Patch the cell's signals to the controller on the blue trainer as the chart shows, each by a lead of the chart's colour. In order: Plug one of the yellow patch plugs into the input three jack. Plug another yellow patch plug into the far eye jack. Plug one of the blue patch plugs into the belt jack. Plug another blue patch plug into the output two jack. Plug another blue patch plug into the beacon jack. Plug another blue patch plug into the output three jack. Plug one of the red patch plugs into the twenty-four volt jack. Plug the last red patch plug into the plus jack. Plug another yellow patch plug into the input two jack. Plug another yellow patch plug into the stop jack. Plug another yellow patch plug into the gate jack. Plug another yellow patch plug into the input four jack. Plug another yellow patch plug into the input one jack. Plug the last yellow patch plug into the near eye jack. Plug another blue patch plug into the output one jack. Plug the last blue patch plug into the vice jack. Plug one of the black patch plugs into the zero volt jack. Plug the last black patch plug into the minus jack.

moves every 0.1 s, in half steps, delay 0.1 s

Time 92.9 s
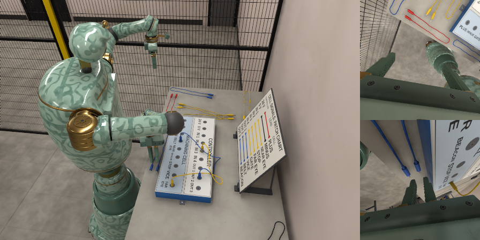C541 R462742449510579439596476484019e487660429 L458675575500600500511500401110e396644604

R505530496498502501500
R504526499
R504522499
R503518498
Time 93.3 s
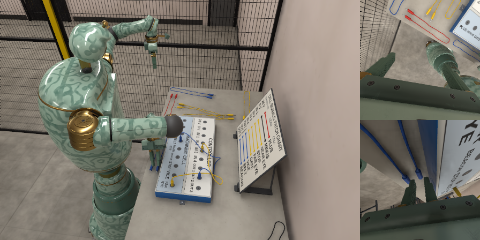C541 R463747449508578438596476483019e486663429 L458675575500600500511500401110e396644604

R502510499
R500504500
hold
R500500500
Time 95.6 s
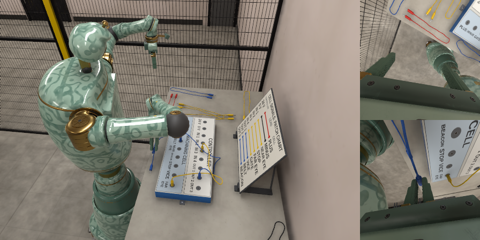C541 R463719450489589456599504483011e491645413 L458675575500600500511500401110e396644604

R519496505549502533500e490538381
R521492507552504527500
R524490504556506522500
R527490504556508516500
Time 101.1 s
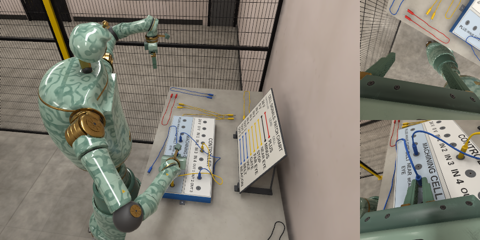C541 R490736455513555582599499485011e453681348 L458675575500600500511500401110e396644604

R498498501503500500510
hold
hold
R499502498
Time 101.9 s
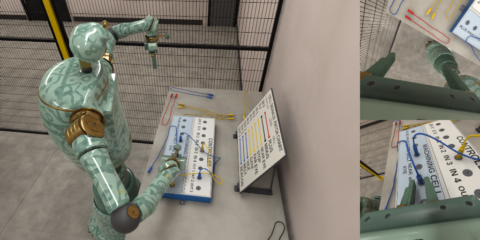C541 R490731450513554583599500485021e450677344 L458675575500600500511500401110e396644604

R494390477
R492382481498498504500
R484384477497494510500
R470400472494488525500
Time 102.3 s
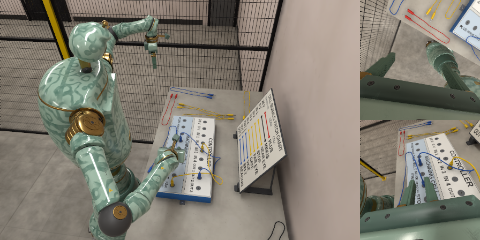C541 R488710445512555582599501485021e448666338 L458675575500600500511500401110e396644604

R458420472488480543500
R454450480479474550500
R455476492470472549500
R456498499461474541500
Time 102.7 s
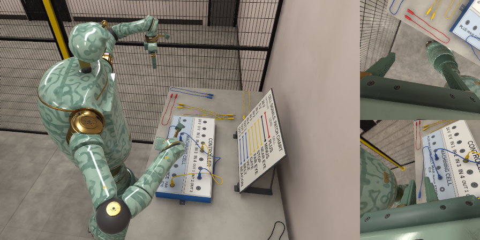C541 R478696440478565573594533499021e452659339 L458675575500600500511500401110e396644604

R457508501453476534500
R458510502444480526500
R460508504440484517500
R464510506437488507500e582468581
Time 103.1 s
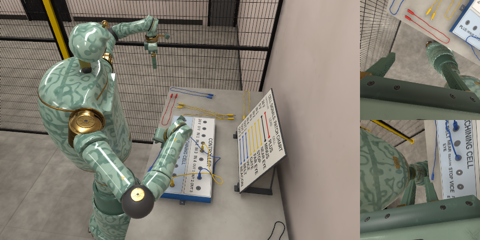C541 R471697441457578545587550497021e464658347 L458675575500600500511500401110e396644604

R465514507436490500500
R467518506437492491500
R468522508438496483500
R471532508440500476500
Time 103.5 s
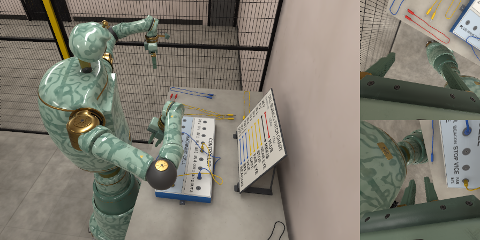C541 R463701443456590503588543480021e480652366 L458675575500600500511500401110e396644604

R471546508445502472500
R473576508451502470500
R478602507459502471500
R484614505473502476500
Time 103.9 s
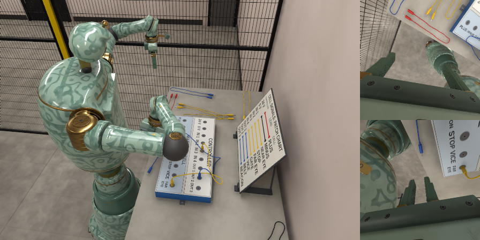C541 R457714445474591467593514467021e490650391 L458675575500600500511500401110e396644604

R487614503484502482500
R491600502493502491500
R496576501
R499542498
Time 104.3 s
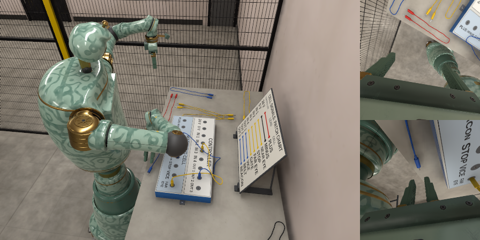C541 R455737446483588456593500464021e490662406 L458675575500600500511500401110e396644604

hold
R500500500
hold
R500502500
R500514500500498500500
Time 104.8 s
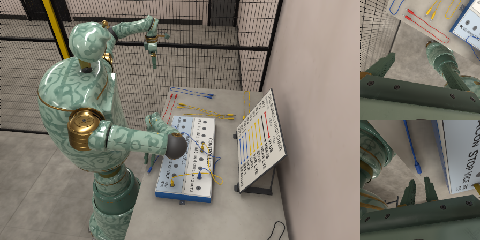C541 R455741446483589457593500464021e489666406 L458675575500600500511500401110e396644604

R499526498
R497534500499498498500
R499538498
R500532500502498499500
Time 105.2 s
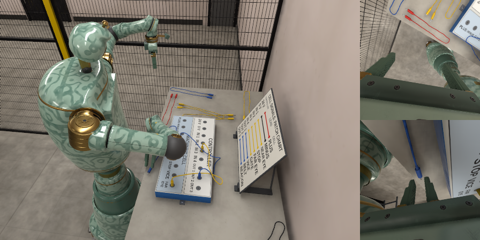C541 R455745445484588456594500465021e488668407 L458675575500600500511500401110e396644604

R500524500
R500516500
R499512498
hold
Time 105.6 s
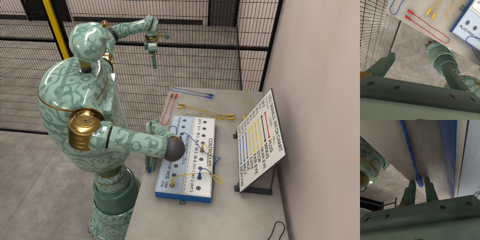C541 R455751445485589457594500466021e487672408 L458675575500600500511500401110e396644604

hold
R500504500500500500479
hold
hold
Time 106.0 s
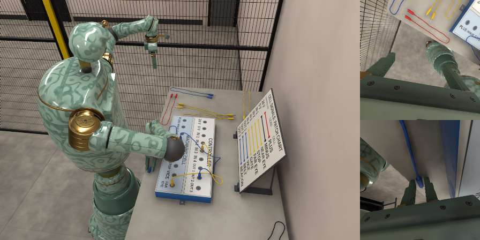C541 R455752446484589457594500466012e487672408 L458675575500600500511500401110e396644604

hold
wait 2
R500478497
R499450496
R497414492
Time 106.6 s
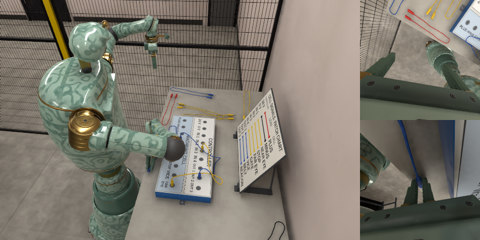C541 R455749445485589457594500466011e487671408 L458675575500600500511500401110e396644604

R495394484e516442475
R490398462
R487414439500502503500
R491426421504502512500
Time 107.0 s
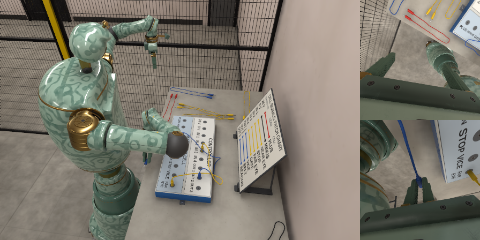C541 R453726438485589458594500466011e491656397 L458675575500600500511500401110e396644604

R498434410513500523500
R512440412525500534500
R523448423534500542500
R534464440540500545500
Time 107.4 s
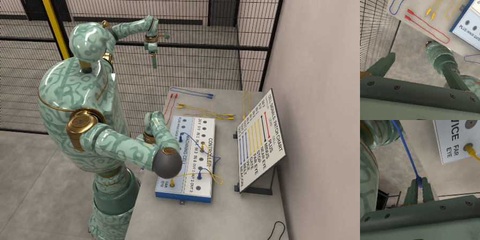C541 R455715422468590470592521468011e485648373 L458675575500600500511500401110e396644604

R541478455545502541500
R547488466550504534500
R550494473554508529500
R552496479556510522500
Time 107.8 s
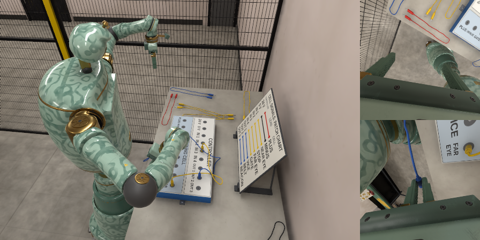C541 R464710412444583501581555480011e467646349 L458675575501600500511500401110e396644604

R555496482556512516500
R557494488557516508500
R559492491558520500500
R563492493557522491500
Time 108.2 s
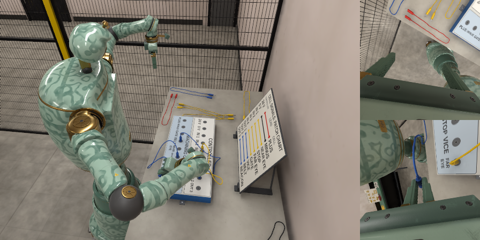C541 R476709409438568540574568499011e458650341 L458675575500600500511500401110e396644604

R565492495553526483500
R566492499549528474500
R567492503542530466500
R569492507533530458500
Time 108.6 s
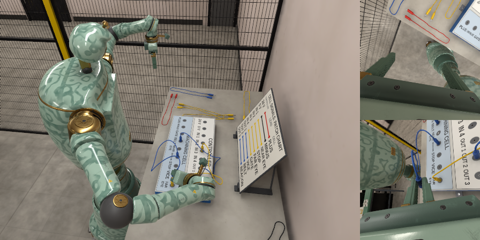C541 R492707408461552576586551508011e451654337 L458675575500600500511500401110e396644604

R569494509527532453500
R567504511519530449500
R566522512512528447500
R558558512505524455500
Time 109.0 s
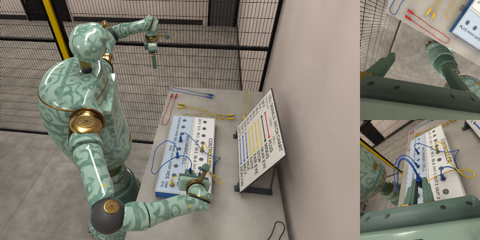C541 R505707409493548587598521496011e447655335 L458675575500600500511500401110e396644604

R546590510500518464500
R526594507498510478500e522536518
R511578504500504490500
R502544503
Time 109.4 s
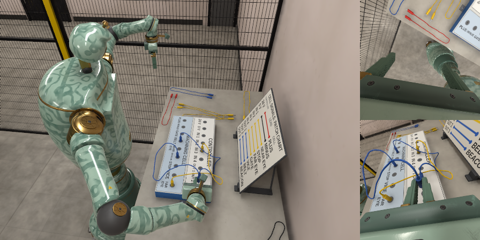C541 R514726410513546588599499486011e449663338 L458675575500600500511500401110e396644604

hold
hold
hold
R498500501
hold
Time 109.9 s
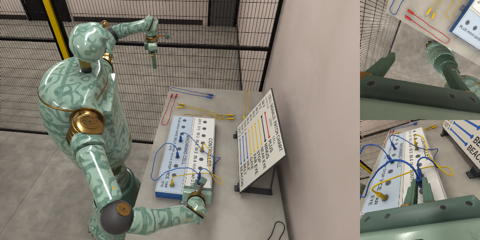C541 R514728411513546588599499486011e450664339 L458675575500600500511500401110e396644604

hold
R498500501
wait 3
R500508500
R501516502
R498518501
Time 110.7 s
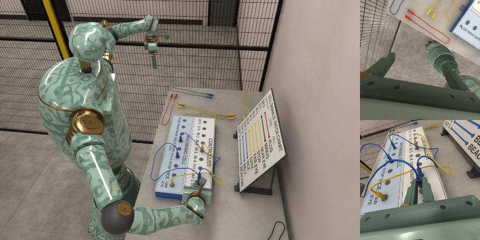C541 R514730411513546588599499486011e451665339 L458675575500600500511500401110e396644604

R500512500498500501500
R500510500
R500510500
R500510500
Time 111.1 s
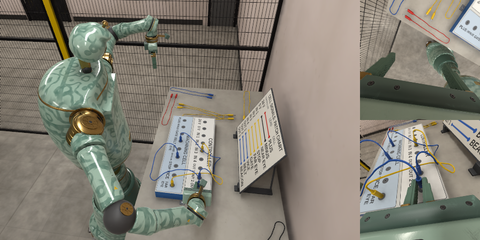C541 R514733411513547588599500486011e451666340 L458675575500600500511500401110e396644604

R500508500
R500508500
hold
hold
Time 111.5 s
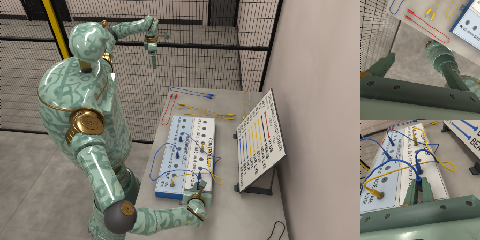C541 R514734411513546588599500486011e451667340 L458675575500600500511500401110e396644604

hold
R500512500
R500518500497500500500
R500514500
hold
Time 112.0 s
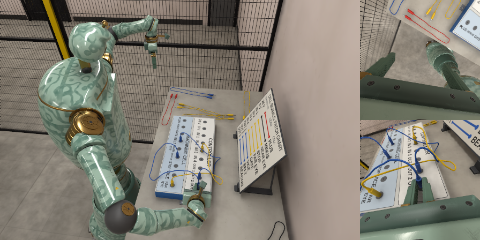C541 R514735411512546588599500486011e452668341 L458675575500600500511500401110e396644604

hold
R500514500496500501500
R500516500
R500516500494500499500
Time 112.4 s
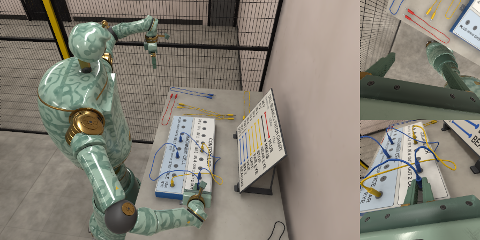C541 R514735411512547587599500486011e452668341 L458675575501600500511500401110e396644604

hold
hold
hold
R500506500500500500500
R500502500
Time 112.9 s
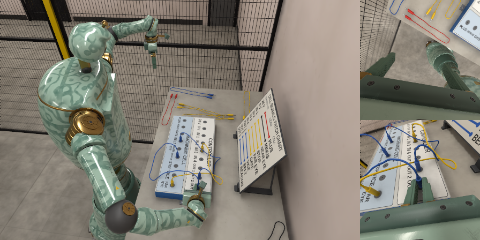C541 R514736411513547587599499486011e452668341 L458675575500600500511500401110e396644604

R500498500500502500500
R500496500
R500494500
hold
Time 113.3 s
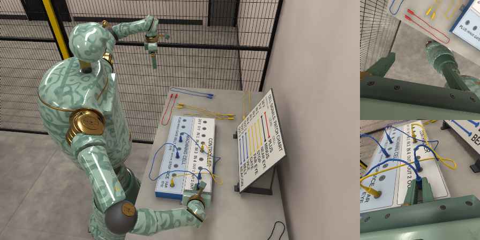C541 R514736411513547587599500485011e452668341 L458675575500600500511500401110e396644604

hold
R500496500
R500498500503500500510
hold
hold
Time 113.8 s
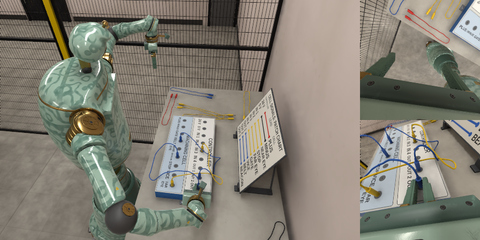C541 R514736411513547587599500485022e452668341 L458675575500600500511500401110e396644604

hold
R499498496
R496482475
R492460455
R493426462
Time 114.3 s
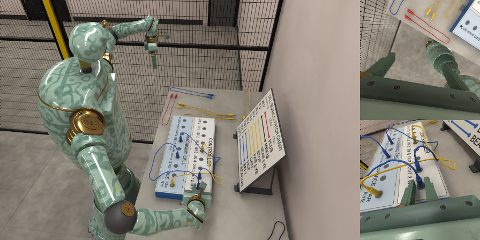C541 R513733408513547587599500485021e449665338 L458675575500600500511500401110e396644604

R497400480
R498390488
R499388483500498500500
R502392473495496504500
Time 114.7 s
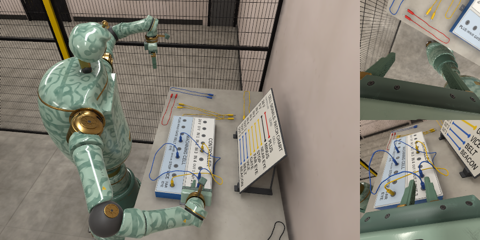C541 R513715403513547587599500485021e444657334 L458675575500600500511500401110e396644604

R505398465489494509500
R513422464473494514500
R521448465457496514500
R529474475449506507500
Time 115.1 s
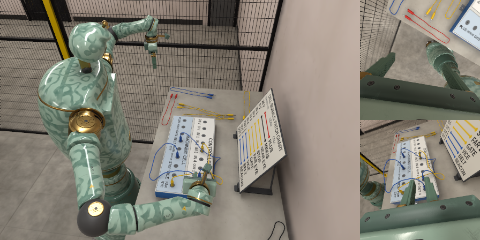C541 R514695396508556582599504488021e440651332 L458675575500600500511500401110e396644604

R529492485446516497500e517476505
R525500493451524483500
R525500496458528472500
R524508499469530464500
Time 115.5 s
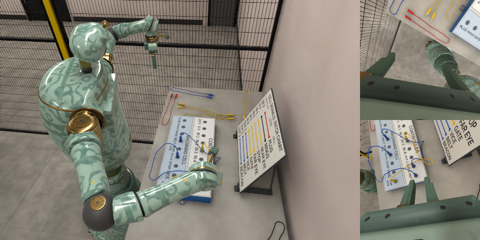C541 R520691392517582555597496477021e443646333 L458675575500600500511500401110e396644604

R523518500478532459500
R522540503485532456500
R521556504491528453500
R512564506498516466500
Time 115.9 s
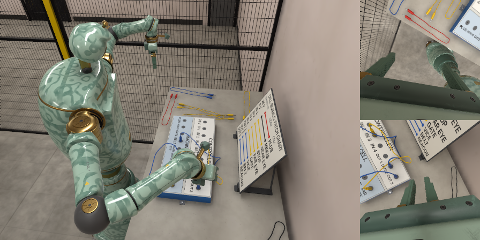C541 R525696392551580531583463459021e439647331 L458675575500600500511500401110e396644604

R504562505501508482500
R501540502501504492500
R499516498
hold
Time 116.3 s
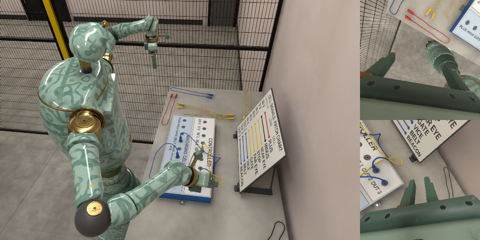C541 R527707393566570526572449453021e438650331 L458675575500600500511500401110e396644604

hold
hold
R500500500
L500500500
L501504504500496500500
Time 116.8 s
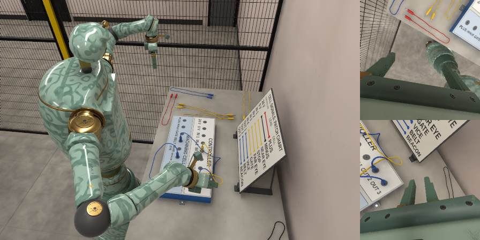C541 R527708393566570526572449453021e438650331 L458675575500600500511500401110e396644604

L503512510502488499500
L508520517503480500500
L510528523504474499500
L512538528507468499500
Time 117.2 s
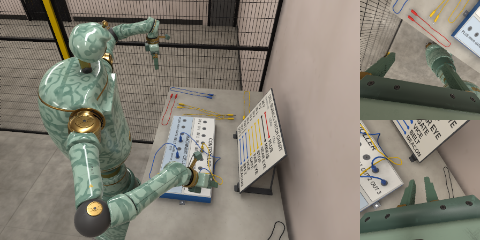C541 R527708393566570526572449453021e438650331 L459678578500600502522502402110e396645604

Re498500501 L516546533507462499500e502528499
L519554536509456498500e504534499
L520562538512454496500e506538498
L518570539515452496500e508538497
